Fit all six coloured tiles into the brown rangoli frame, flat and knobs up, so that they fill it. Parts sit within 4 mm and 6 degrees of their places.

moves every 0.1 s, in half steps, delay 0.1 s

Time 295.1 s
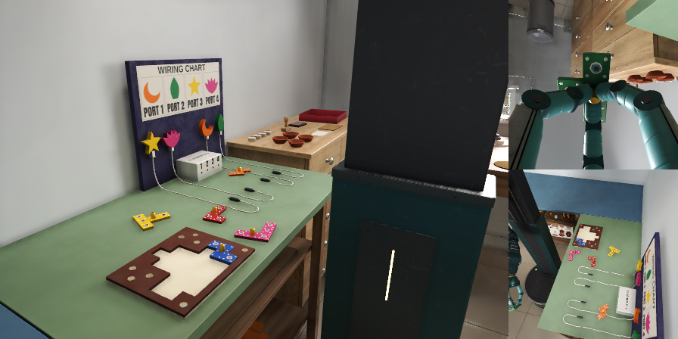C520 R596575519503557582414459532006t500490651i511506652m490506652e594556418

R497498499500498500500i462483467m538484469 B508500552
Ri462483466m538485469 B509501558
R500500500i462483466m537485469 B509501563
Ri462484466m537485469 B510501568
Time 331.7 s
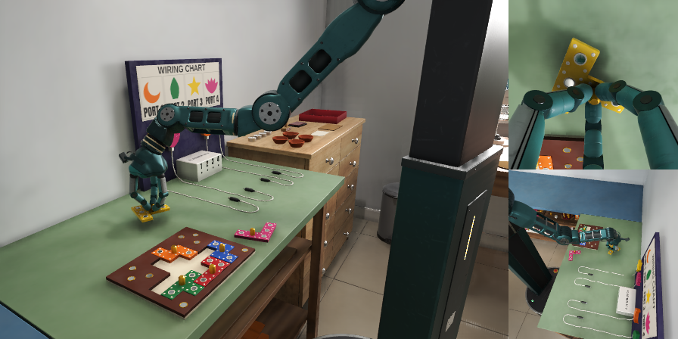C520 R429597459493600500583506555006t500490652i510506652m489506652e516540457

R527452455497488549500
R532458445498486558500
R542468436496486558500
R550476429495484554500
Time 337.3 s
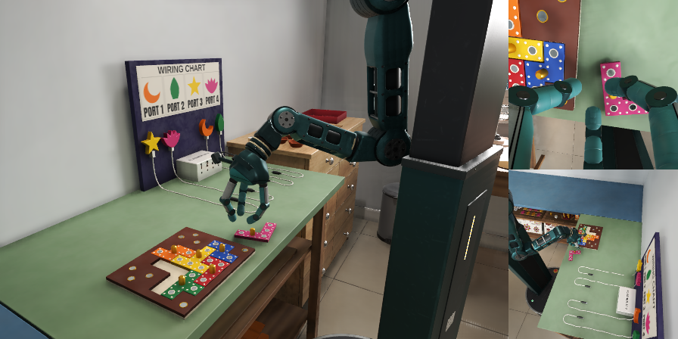C520 R494595435489599499582510556030t500477652i520512653m479512653e579555449

R524518515501506478500
R516520509502504487500
R508514506
R503506501
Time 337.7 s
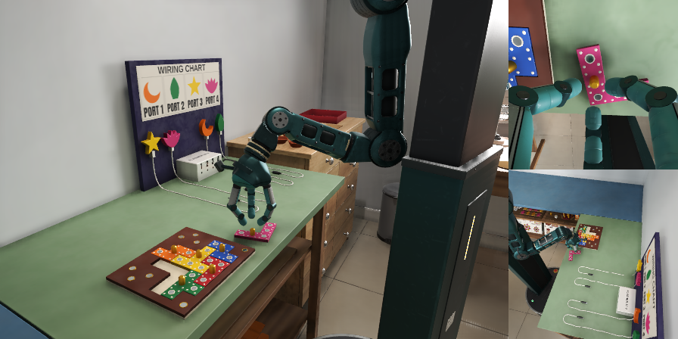C520 R498599438500600500585500553030t500477652i520512653m479512653e578556448

hold
hold
R500516500t500502500i498499500m502499500
R500532500t500505500i496497500m505497500
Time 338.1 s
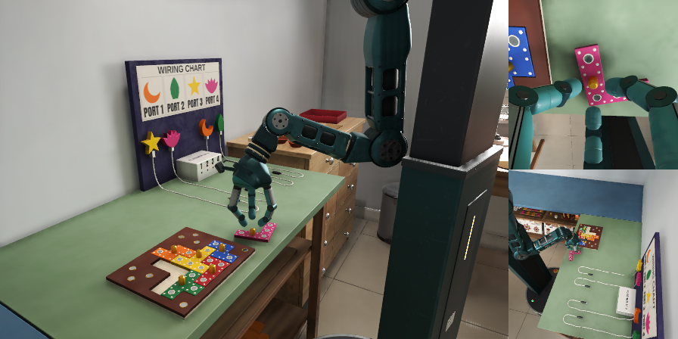C520 R498600438500600500585500553029t500477652i520511653m480512653e578556448

R500534500t500505500
R500526500t500505500i495497500m505497500
R500516500t500505500i495497500m505497500
R500508500t500505500i495497500m505497500
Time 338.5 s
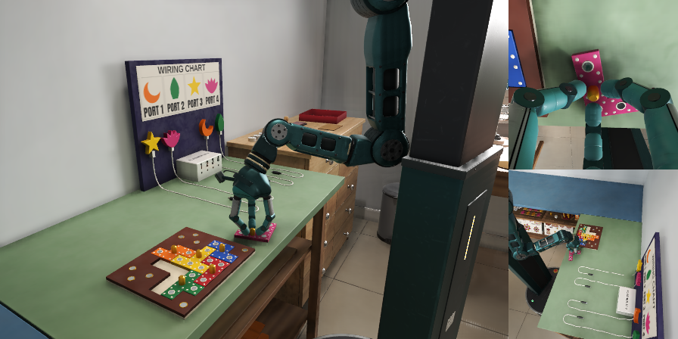C520 R498606438500600500585500553017t500484653i514508653m485508653e579555448

Rt500505500i495497500m505497500
Rt500505500i495497500m505497500
Rt500505497i493496496m507496496
Rt500516490i479488485m521488485
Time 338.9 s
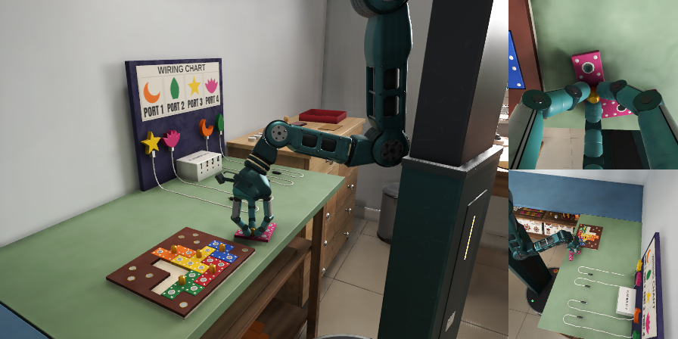C520 R498606438500600500585500553009t500487653i511506654m488507654e579555448

Rt500526482i468482472m532481472
Rt500528480i466480468m535480468
Rt500527482i466481470m534480469
hold
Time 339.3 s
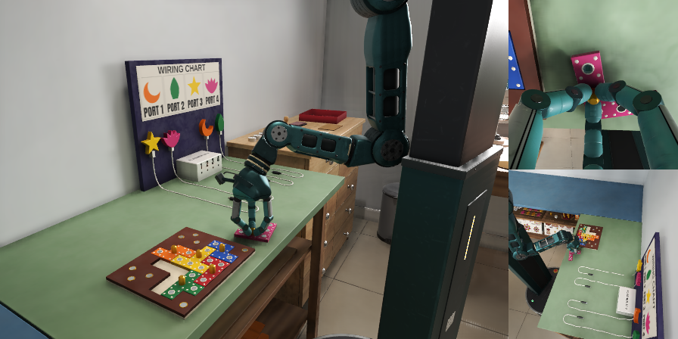C520 R498607438500600500585500553006t500489651i510506652m490506652e579555448

R500496500
R497484499
R497468497498498501500
R491448492500492506500
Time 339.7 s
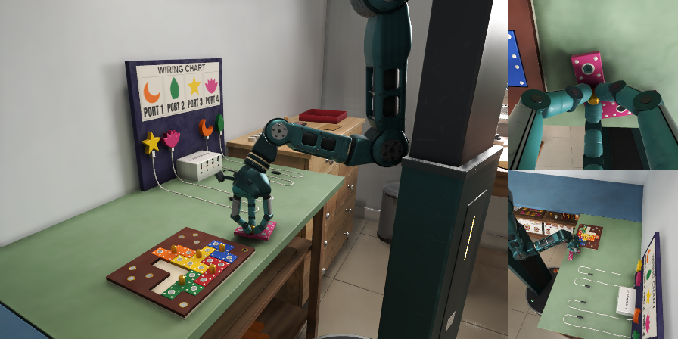C520 R498603437500600500584500554006t500489651i510506652m490506652e578556448

R485432486500488513500
R474428473499478528500
R464432461497470541500
R460446456497466547500
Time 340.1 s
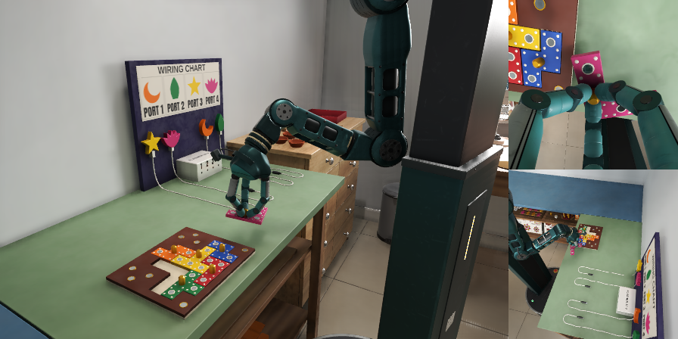C520 R492588432480598498573517566006t500489651i510506652m490506652e579555449

R458462457497464547500
R458476457496464546500
R460484456497466543500
R459490453500464538500
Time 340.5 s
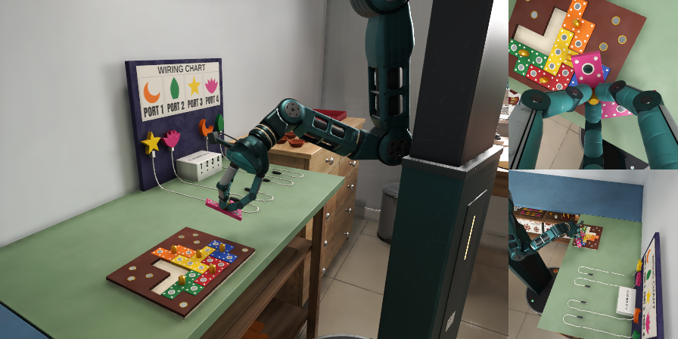C520 R482581422450586487544538581006t500489651i510506652m490506652e582555449

R456494449503462533500
R448500444510458518500
R444506439519454500500
R446514440525454481500
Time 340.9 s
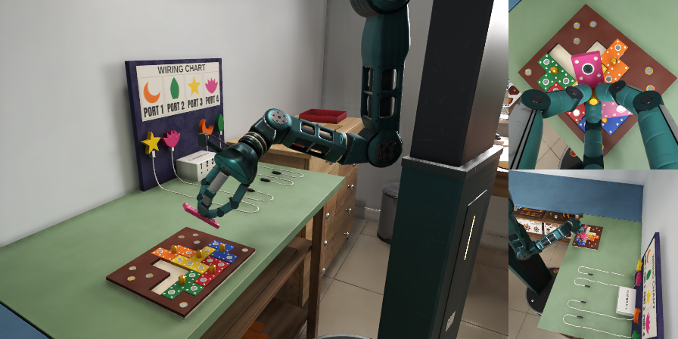C520 R471581410445580477511535593006t500489651i510506652m490506652e568556448

R453520446530458469500
R459522453532462464500
R466526456532464462500
R470530461528468463500
